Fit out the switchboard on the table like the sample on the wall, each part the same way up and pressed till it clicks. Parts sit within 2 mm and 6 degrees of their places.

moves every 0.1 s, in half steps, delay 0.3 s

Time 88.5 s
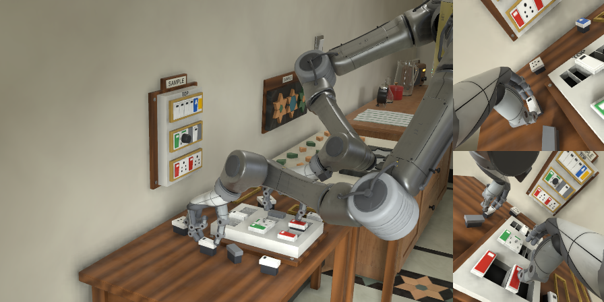C517 R541643584486599508414483549068t512508633i525593635m507593636r489543571e567562647 L493652563500600500585500448037t514477634i525423635m507424635r489457566e576598487

R501510504504502505500 Lt500495499i500504499m500504499r500499498
R501496504 L498496501t499504502i500498501m500499501r500501506
R501492504t500500501 Lt499502502i500500501m500501501r500502508
Lt500500501i500502501m500503501
Lt501495500i500504500
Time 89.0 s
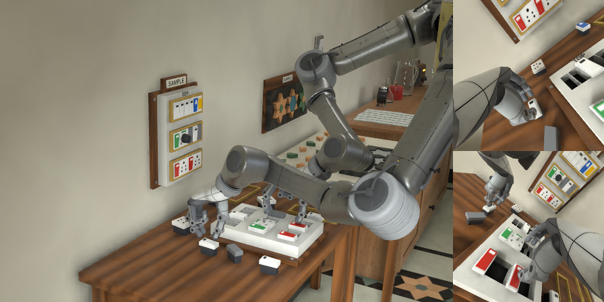C517 R541644584488599507414486549068t512509634i525593635m507593636r489543571e567562648 L493649563500600500585500448024t516469632i525427634m507429634r489455564e575598487

Lt501495500i500505500m500505500
Lt501496500i500505500m500505500
Rt500500499 Lt501496500i500505500m500505500
Lt501496500i500505500m500505500
Lt501496500i500505500m500505500
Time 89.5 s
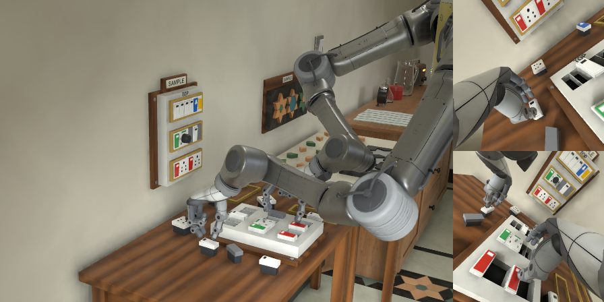C517 R541643584485599509415483549068t512509634i525593635m507593636r489543571e567562647 L492649563500600500585500448020t516468634i525430635m507433635r489457572e575598486

Lt501496500i500505500m500505500
Lt501496500i500505500m500505500
Lt501496500i500505500m500504500
Lt501496500i500506500
Lt501496500
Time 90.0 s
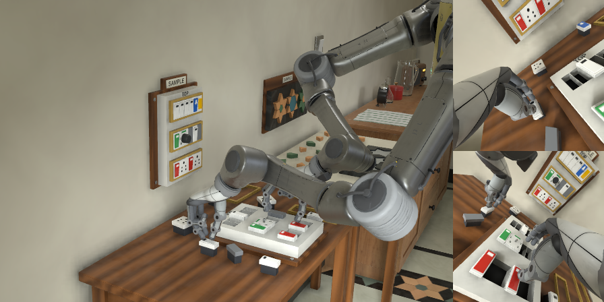C517 R540643584485599509415483549068t512509634i525593635m507593636r489543571e567562647 L492649563500600500585500448006t517462634i525438636m507441635r489457572e575598486

Lt501496501
Lt500499499i500502499m500501499
Lt501494497i499504498m500504498r500500498
Lt501493497r500500497
R503498503 Lt500495499i499502499m500502499
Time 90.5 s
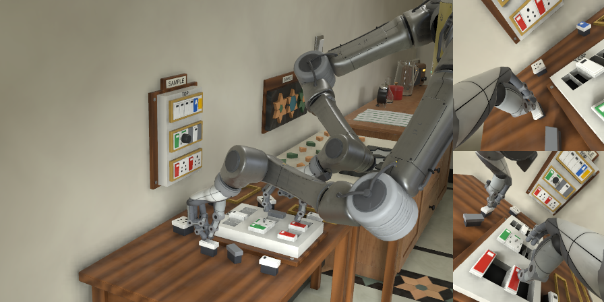C517 R540643584485599509415483549068t512509634i525593635m507593636r489543571e567562647 L492649563500600500585500448000t517456635i526444636m507445635r489457572e575598486

R512492511 L502496501t499505501i501493502m500491502r500500499
R521488523499500498500 Lt496523501i502477502m501479502r500500501
R539490545497500497500 L502494501t494534500i501466500m501468501r500500502
R556496567496500495500e511496566 Lt495529499i500475499m500473499r500500502
R571500585496500495500e516492581 L502494501i498483498m499481499
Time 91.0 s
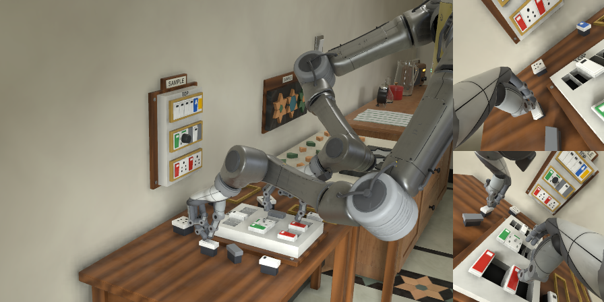C517 R541643585485599509415483549068t512509634i525593635m507593636r489543571e567562648 L492649563500600500585500448000t517456634i526444636m507445635r489457569e575598486

R581500595496502493500e525494589 L502492501
R584498598495502491500e531490595 L504490499
R584500598497502489500e541492602 L504490499
R584500598497500489500e575518617 L502490499m500499500
R584500598495500491500e603530626 L502488499
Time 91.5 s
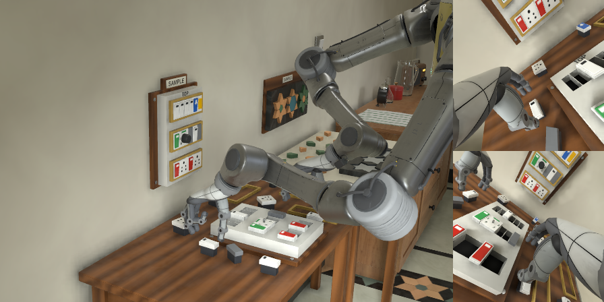C517 R557642603489599505414488550068t512509634i525593635m507593636r489543571e571561667 L492648563500600500585500448066t512491634i526408636m507408635r489457571e575597486

R577500590496502493500e612528617 L504486501
R565502577498502494500e610522594 L504484501
R545502553499500496500e580508564 L501486498
R528502531 L501488496
R512504513 L501490496
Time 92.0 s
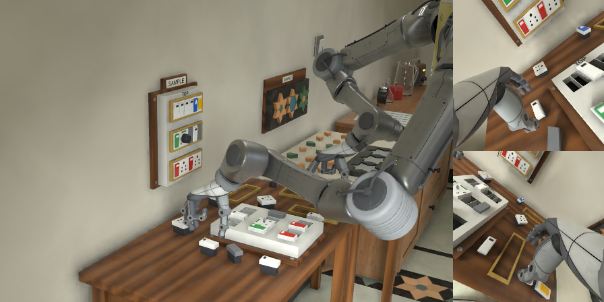C517 R578641628498600500414498551068t512509634i525593635m507593636r489543571e592565697 L493645563500600500585500448068t512491634i525407635m507407635r489457571e575597485

R503508503 L501490498
R502508499 L502490499
R504506499 L502492499
R502504501 L502494499
L502494499
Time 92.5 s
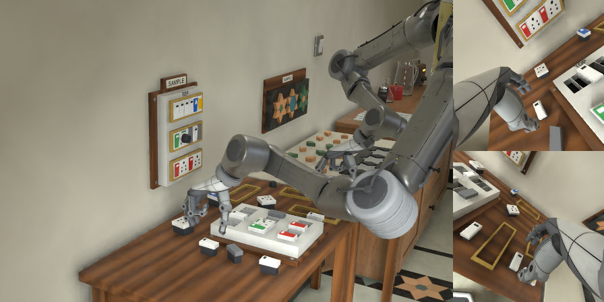C517 R585643636500600500414500551068t512509634i525593635m507593636r489543571e604566706 L493643562500600500585500448068t512491634i525407635m507407635r489457571e574596484

hold
R502498499
L502502501
L502506501
L502508499
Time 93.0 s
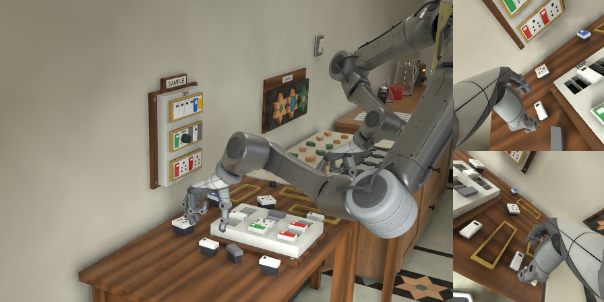C517 R585644637500600500414500551068t512509634i525593635m507593636r489543571e604567706 L493641562500600500585500448068t512491634i525407635m507407635r489457571e574595484

L502506499
hold
hold
hold
hold
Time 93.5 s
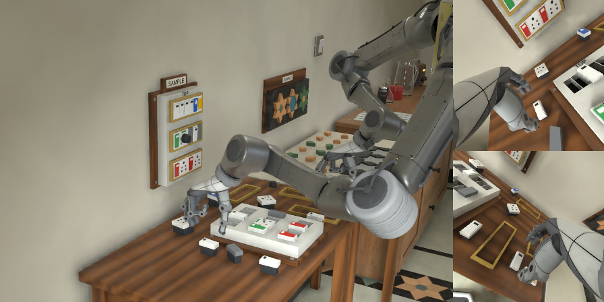C517 R585644637500600500414500551068t512509634i525593635m507593636r489543571e604567706 L493643563500600500585500448068t512491634i525407635m507407635r489457571e574596484

hold
R501500498 L501498498
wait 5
R502498499
hold
hold
L504508499t501496500i500503500m500503500
L504518499500498500500t501495500i500505500m500505500
L504530499t501495500i500505500m500505500
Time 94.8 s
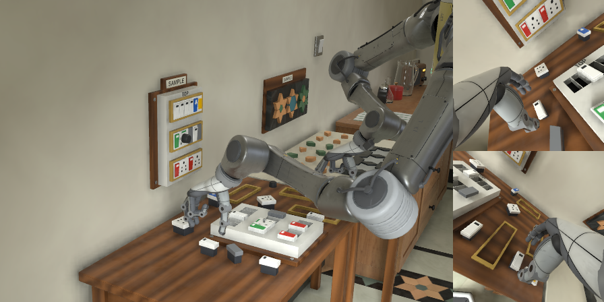C517 R585644636500600500414500551068t512509634i525593635m507593636r489543571e604567706 L493643562500600500585500448068t512491634i525407635m507407635r489457571e574596484

L502536499t501495500i500505500m500505500
L502534499t501496500i500505500m500505500
L502526499t501496500i500505500m500505500
L502516499t501496500i500505500m500505500
L502508499i500505500m500505500
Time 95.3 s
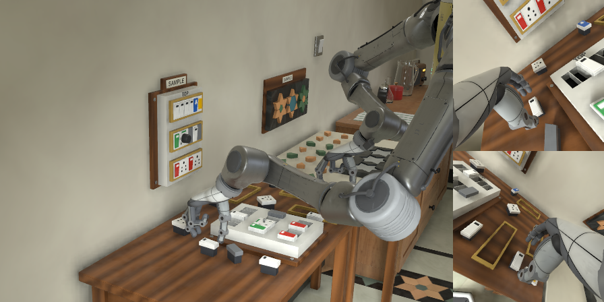C517 R585644636500600500414500551068t512509634i525593635m507593636r489543571e604567706 L493650562500600500586500448055t513485634i525414635m507413636r489457571e576598486

Lt501496500i500505500m500505500
Li500505500m500505500
L502498499t500501500i500505500m500505500
Lt500494500i500502500m500503499
Lt501481496i499507498m500507497r500499498
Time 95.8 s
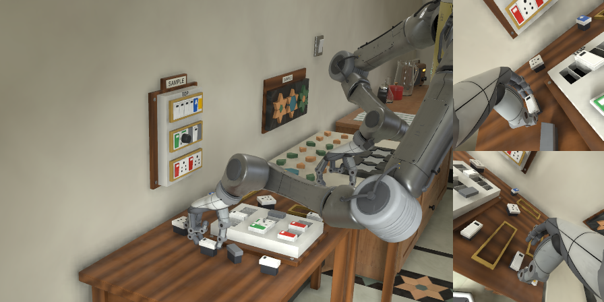C517 R585644636500600500414500551068t512509634i525593635m507593636r489543571e604567706 L493654562500600500586500448043t514480634i525421635m507421636r489457571e577599487

Lt503469492i499511497m500511495r500500497
L502496499t503468491i499514496m499514495r500500497
L502492499t503469491i499516496m499516495r500500497
L502484499t503469492r500500497
L502480499t503469491i498516496r500500497
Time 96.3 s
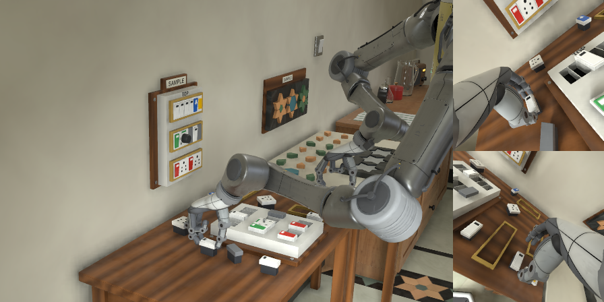C517 R585644636500600500414500551068t512509634i525593635m507593636r489543571e604567706 L493654562500600500586500448040t514478634i526422635m507422635r489456569e577599487

L502480499t503469491r500499497
L502484499t503469491r500499497
L502488501t503469491r500499497
Lt503469491r500499497
Lt503469491
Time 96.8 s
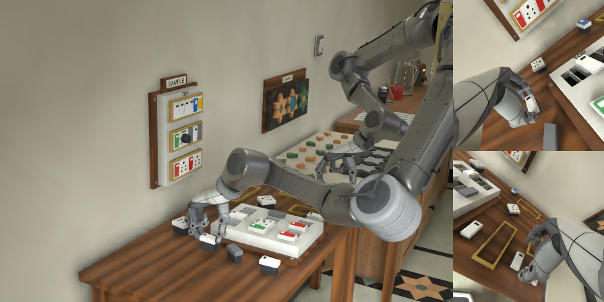C517 R585644636500600500414500551068t512509634i525593635m507593636r489543571e604567706 L493650562500600500586500448039t514478634i526423635m507423635r489456564e577598486

Lt503469491r500499499
L502498501t503469491r500499499
L507492510t503469491
L516484525t503469491
L529470548t503469491
L541458567500498500500t503469491
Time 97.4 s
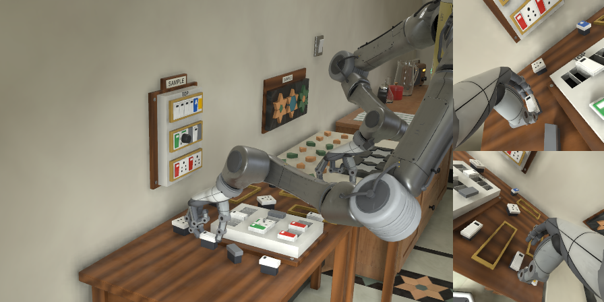C517 R585644636500600500414500551068t512509634i525593635m507593636r489543571e604567706 L493649562500600500586500448039t514478634i526423635m507423635r489454560e576598486

L548458577t503469491
L545464574502498499500t502469491
L534478557t502469491
L523490535t502469491e492504523
L510496514t502469491
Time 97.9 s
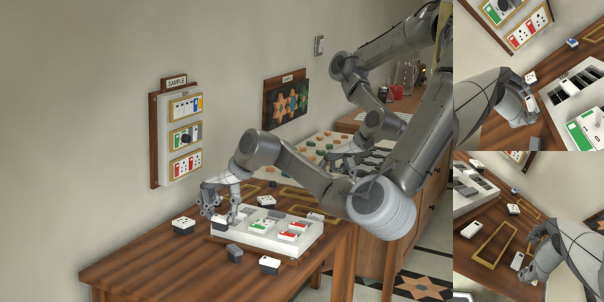C517 R585644636500600500414500551068t512509634i525593635m507593636r489543571e604567706 L501641576500600500586500449039t514478634i526423635m507423635r489454560e576601493

L502496501t502469491
Lt502469491
Lt502469491
Lt502469491
L502502499t502469491
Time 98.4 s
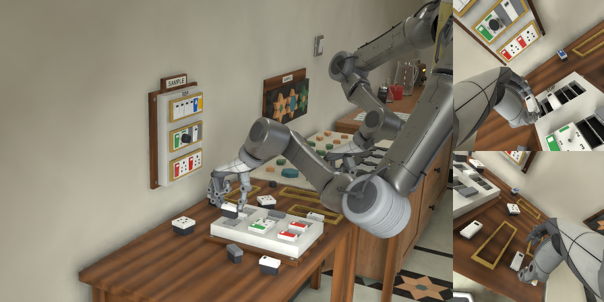C517 R585644636500600500414500551068t512509634i525593635m507593636r489543571e604567706 L506639585500600501586500450039t514478634i526423635m507423635r489454560e576603499

L501504498t502469491
L501510498t502469491
L502512499t502469491
L502514499t502469491
L502514499t502469491
L502516499t502469491
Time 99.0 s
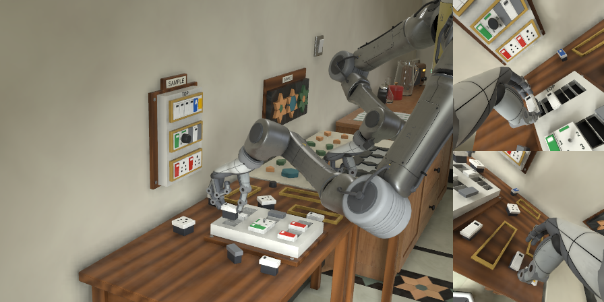C517 R585644636500600500414500551068t512509634i525593635m507593636r489543571e604567706 L506640585500600501586500450039t514478634i526423635m507423635r489454560e576603499

L502518499t502469491
L502520499t502469491
L502518499t502469491
L503514497t502468491
Lt502468491
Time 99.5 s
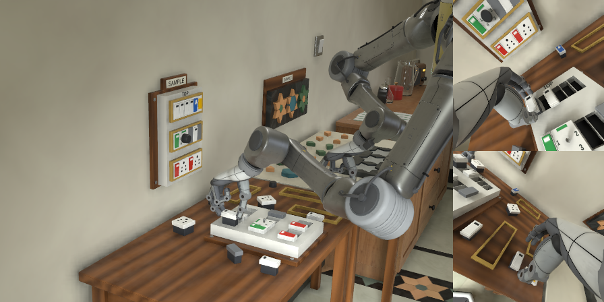C517 R585644636500600500414500551068t512509634i525593635m507593636r489543571e604567706 L506645585500600501586500450039t514478634i526423635m507423635r489454560e578604499

Lt502469491
L502502499t502468490
R502500499t500503500i500498500m500498500 Lt501476494i499512498m500511497
R504506499t501506501i500494501m500495500 L502500499t500492499i500504499m500504499
R504516499m500495500 Lt500501500i500500499m499500500
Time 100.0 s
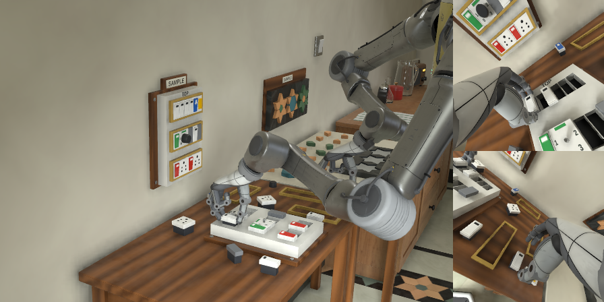C517 R585644636500600500414500551068t512509634i525593635m507593636r489543571e604567706 L506647585500600501586500450039t514478634i526423635m507423635r489454560e579605499

R502528499t501505500i500495500m500495500e500508494 L502498499i500499500m500499500
R502536499i500496500m500495500e500512492 Lt500500499
R502534499t501503500i500495500m500495500e509516495 L502496499t500500499i500499501m500499500
R502526499500502500500t501504500i500495500m500495500e516518499 L502494499t500502500i500497500m500497500
R502516499i500494500m500494500e519516501 L502488499t499505501i500493500m500493500r500501503
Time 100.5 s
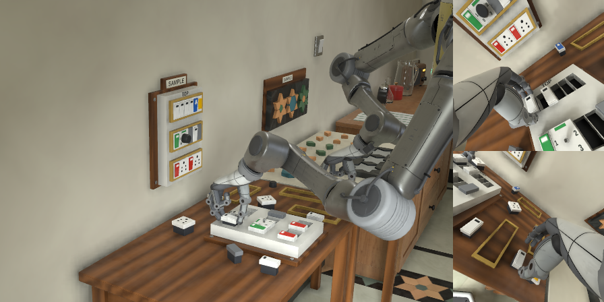C517 R585647636500600500414500551057t513515634i525587636m507588636r489543571e604568705 L506647585500600501586500450043t513481634i526422635m506422635r489454560e579605499

R502508499500500500500t501504500i500494500m500495500e518512503 L502482499t499507501i500491500m500491500r500501506
R502502499t501504500i500494500m500494500e511506503 L496474501501500502500t499508500i500490500m500490500r500501507
Rt500499500i500499500m500494500 L489470505502500506500t499506500i500492500m500492500r500501506
Rt500505499i500495499m500497499 L476476518507500515500r500501505
Rt501519496i499490497m500493497r500500498 L464488525511500522500m500498500r500501504
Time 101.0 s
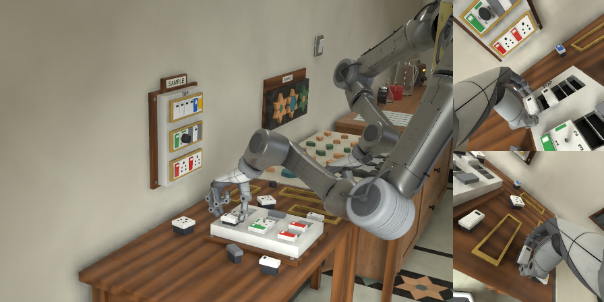C517 R585654636500600500414500552044t513520634i525579636m507580636r489543571e608573705 L506645585500600501586500450055t513485634i526414636m507414636r489455563e578604499

Rt503531492i499486496m499489495r500500497 L467498522510500518500
Rt503533491i498485496m499487495r500500497 L479506513508500512500
R501496498t503532491i498484496m499486495r500500497 L492520507
R501492498t503532491i498483496r500500497 L499530502
R502486499t503532491r500500497 L501532498
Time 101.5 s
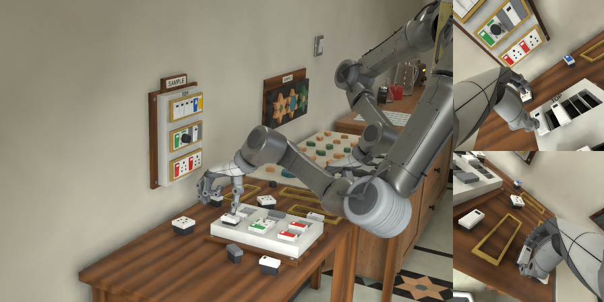C517 R585654637500600500414500551039t514521634i526576635m507577635r489544569e609573705 L498641590487599507585515450069t512491634i526407636m507407636r489456571e578605503

R498482501t503532491r500500497 L501536496
R496482499t503532491r500501497 L501536496
R498486499t503532491r500501497 L499522496
R500492500t503532491 L501508496
Rt503532491r500501498 L501492496
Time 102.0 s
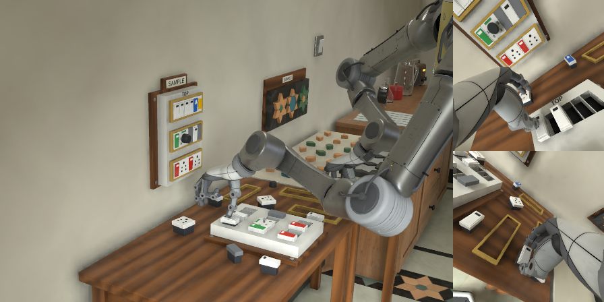C517 R586651636500600500414500551039t514521634i525576636m506577635r489544565e609572705 L497644591487599508585515450069t512491634i526407636m507407636r489456571e578605504

Rt503532491 L501482496
Rt503532491r499502499 L503476497
Rt502532491 L506480498501500504500
Rt502532491
Rt502532491
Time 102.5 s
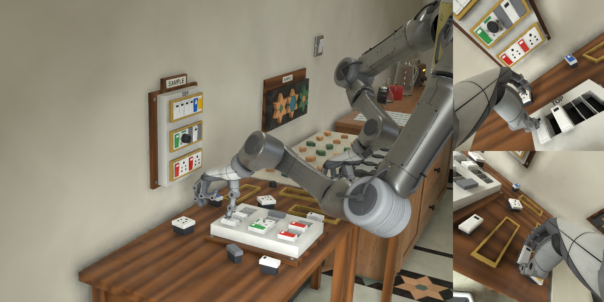C517 R585650637500600500414500551039t514521634i525576636m506577635r489545561e609572706 L497643591487599508585516450069t512491634i526407636m507407636r489456571e578605504

Rt502532491
Rt502532491
Rt502532491
R496494495t502532491 L503498491500502500500
R488488489t502532491 L508498479499508498500
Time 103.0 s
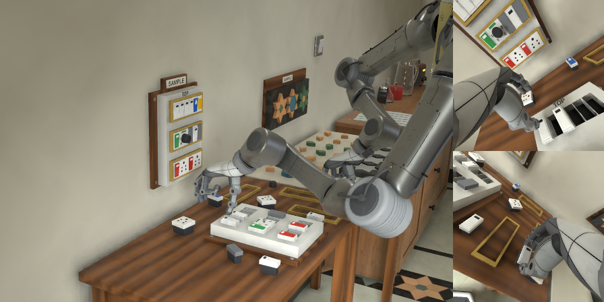C517 R585650637500600500414500551039t514521634i525576636m506577635r488547560e609572706 L497640591485599508585517450069t512491634i526407636m507407636r489456571e578605503

R474480475t502532491e470494482 L515498454496520495500e482472434
R456468459t502532491e453494470 L523500424493534492500
R437458442t502532491e440492460 L530500399492544488500
R422456429t502532491e432492447 L536498385490552486500
R413462426499500502500t502532491e431492437 L536496389488550489500
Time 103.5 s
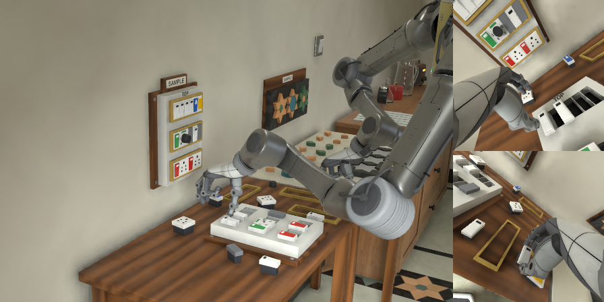C517 R582647634500600500414500551039t514521634i525576636m506577635r488547560e606572704 L499640586487599508582515444069t512491634i526407636m507407636r489456571e577603496

R413474426t502532491e436494434 L529496410491540490500
R413486426t502532491e441496430 L522498441493528492500
R414494428498502501500t502532491m500486496e447498428 L512502471496514495500
R416496429t502532491e453496428 L505506490498506499500
R422498434499500502500t502532491e461496432 L503510497
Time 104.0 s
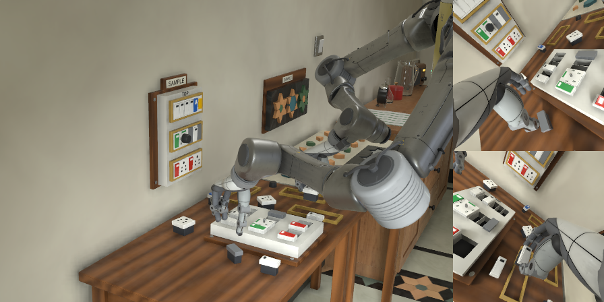C517 R561638616500600500414500552039t514521634i525576636m506577635r488547560e589570689 L507641559498600502553503415069t512491634i526407636m507407636r489456571e571580465

R435498444t502532491e470496442 L502508499
R453498462t502532491e479496458 L504506501
R473502479t502532491e489498476 L503502503
R489506493t502532491e497500489 L503500503
R498506499499500502500t502532491
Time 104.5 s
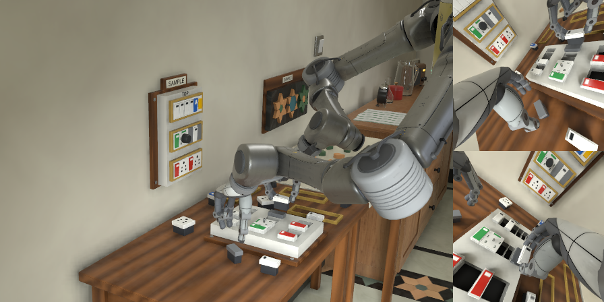C517 R539638597500600499415501552039t514521634i526576636m507577635r488547560e577569670 L509643555500600500547500412069t512491634i526407636m507407636r489456571e570576462

Rt502532491
Rt502532491
Rt502532491
Rt502532491
Rt502532491
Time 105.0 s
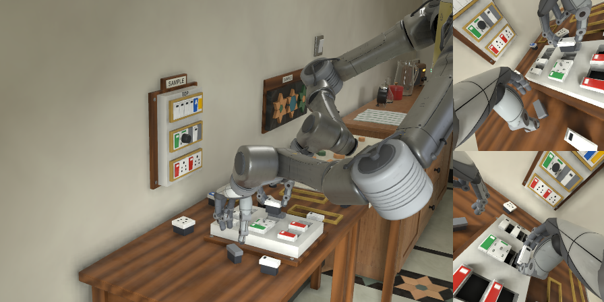C517 R535639594499600499415500552039t514521634i526576636m507577635r488547560e575569666 L509643555500600500547500412069t512491634i526407636m507407636r489456571e570576463

Rt502532491
R503498503t502532491 L503496503
Rt502532491
Rt502532491
Rt502532491
R502498501t502532491
Rt502532491
R502500501t502532491
R502504501502502499500t502532491
R502508501t502532491
R502512501t502532491
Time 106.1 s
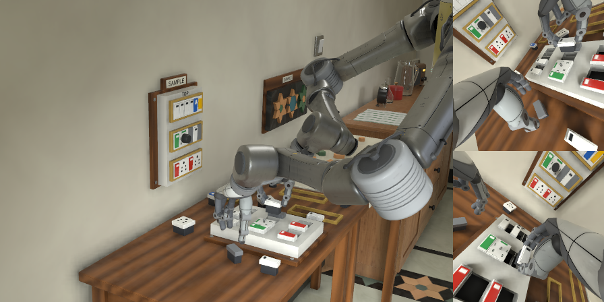C517 R535639594499600499415500552039t514521634i526576636m507577635r488547560e575569667 L509643555500600500547500412069t512491634i526407636m507407636r489456571e570576463

R502514501t502532491
R502514501t502532491
R503516503t502532491
R502518501t502532491
R502520501t502532491
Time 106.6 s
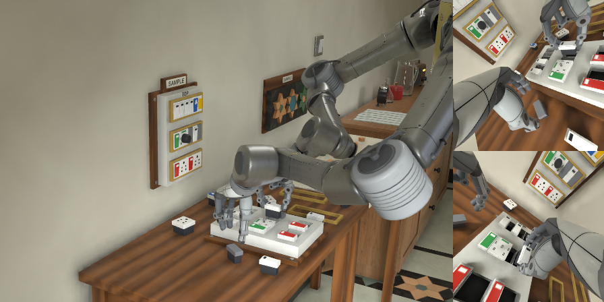C517 R535642594500600499415500553039t514521634i526576636m507577635r488547560e576571665 L509643555500600500547500412069t512491634i526407636m507407636r489456571e570576463

R502518501t502532491
R502514501t502532491
Rt502532491e497498497
Rt502532491
Rt502532491
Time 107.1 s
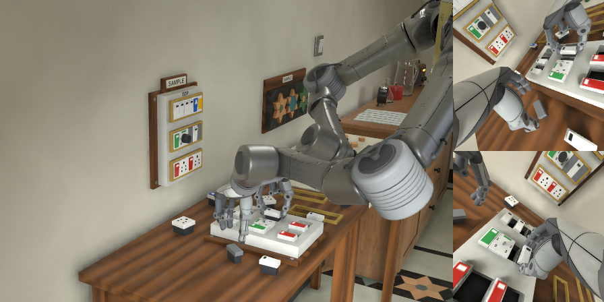C517 R535647595499600499415500553039t514521634i526576636m507577635r488547560e577573665 L509643555500600500547500412069t512491634i526407636m507407636r489456571e570576463

Rt501525494i499488497m500489496 L502500501t500499500i500501500m500502500
Rt500508499i500496499m500496499 L502508501t501496500i500505500m500505500
R502500501t500499500i500501500m499500500 L502516501
R502498501m500501500 L502528501t501496500i500505500m500505500
Ri500501500m500501500 L502536499t501496500i500505500m500505500
